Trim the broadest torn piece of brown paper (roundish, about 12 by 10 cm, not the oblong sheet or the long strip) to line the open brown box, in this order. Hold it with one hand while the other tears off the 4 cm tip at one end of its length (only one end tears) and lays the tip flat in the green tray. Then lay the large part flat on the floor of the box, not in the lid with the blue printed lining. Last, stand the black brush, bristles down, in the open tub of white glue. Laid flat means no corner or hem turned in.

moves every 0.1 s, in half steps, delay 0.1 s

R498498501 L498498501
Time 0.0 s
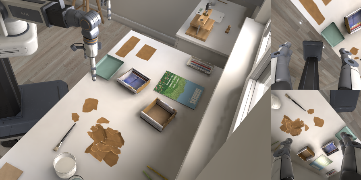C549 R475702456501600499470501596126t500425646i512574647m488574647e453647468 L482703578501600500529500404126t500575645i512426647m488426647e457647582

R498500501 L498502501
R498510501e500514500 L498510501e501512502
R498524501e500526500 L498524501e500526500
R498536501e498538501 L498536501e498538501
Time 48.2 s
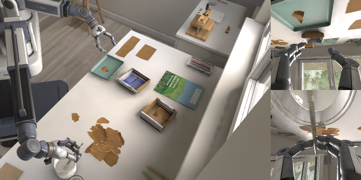C549 R469760378564568537441512580010t500484629i512512630m488511631e421717380 L490749550565556449567491574068t500542646i512462647m488451647e425713586

Rt500491501
Rm500508500
Rt500498500
Rt500500499
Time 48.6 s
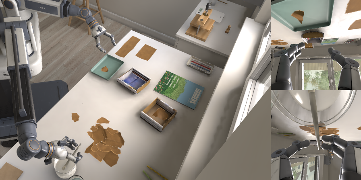C549 R469760378564568537441512580030t500476630i512522630m488522631e421717380 L490749550565556449567491574068t500542646i512462647m488451647e425713586

hold
hold
hold
hold
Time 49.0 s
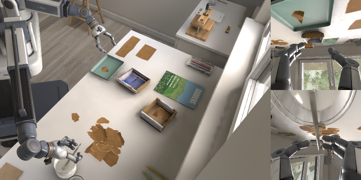C549 R469760378564568537441512580030t500476629i512523630m488523631e421717380 L490749550565556449567491574068t500542646i512462647m488451647e425713586

hold
hold
hold
R498494501
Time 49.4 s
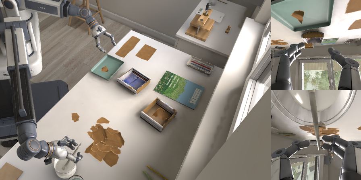C549 R469760378564568537441512580030t500476629i512523630m488523631e421717380 L490749550565556449567491574068t500542646i512462647m488451647e425713586

R494490500
R489484497
R483478493
R478468490
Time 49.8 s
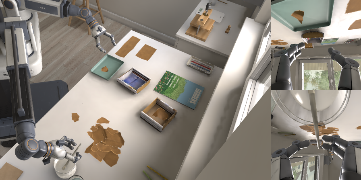C549 R467756377564568537441512580030t500476629i512523630m488523631e419715379 L490749550565556449567491574068t500542646i512462647m488451647e425713586

R475460487
R471452486
R470446484
R472448486
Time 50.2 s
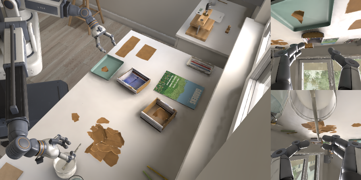C549 R461746373564568536442512580030t500476629i512523630m488523631e415707376 L490749550565556449567491574068t500542646i512462647m488451647e425713586

R475456487
R481468493
R489478497
R496488499
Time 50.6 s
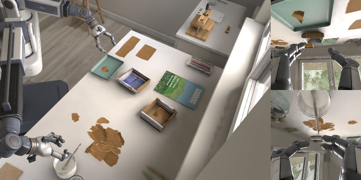C549 R458741372564568537442512580030t500476629i512523630m488523631e411701374 L490749550565556449567491574068t500542646i512462647m488451647e425713586

R498494501
hold
hold
hold
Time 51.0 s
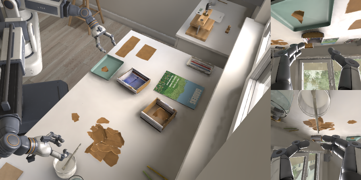C549 R457741371564568537441512580030t500476629i512523630m488523631e411701374 L490749550565556449567491574068t500542646i512462647m488451647e425713586

hold
hold
hold
hold
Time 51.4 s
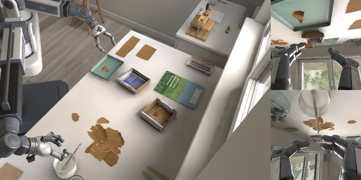C549 R458741371564568537441512580030t500476629i512523630m488523631e411701374 L490749550565556449567491574068t500542646i512462647m488451647e425713586

hold
hold
hold
hold
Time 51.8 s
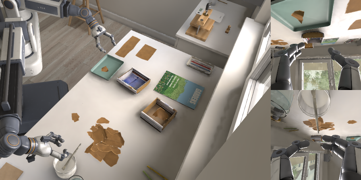C549 R458741371564568537441512580030t500476629i512523630m488523631e411701374 L490749550565556449567491574068t500542646i512462647m488451647e425713586

hold
hold
hold
hold
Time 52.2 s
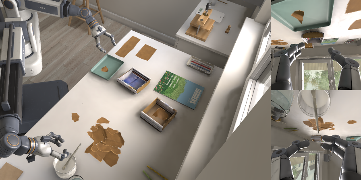C549 R458741371564568537441512580030t500476629i512523630m488523631e411701374 L490749550565556449567491574068t500542646i512462647m488451647e425713586

done
